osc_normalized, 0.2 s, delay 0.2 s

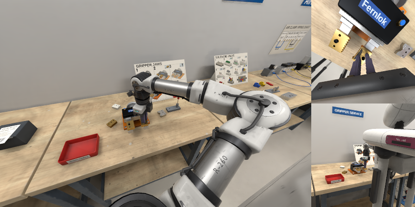R 635 -129 970, 0 0 -100, 70 -71 0, 14. Base. Camera 250 -33 1385, 73 -31 -61, -39 -92 0

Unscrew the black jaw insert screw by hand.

[0.000, 0.000, 0.000, 0.000, 0.000, 0.000, 0.86, 0.000, 0.000, 0.000]
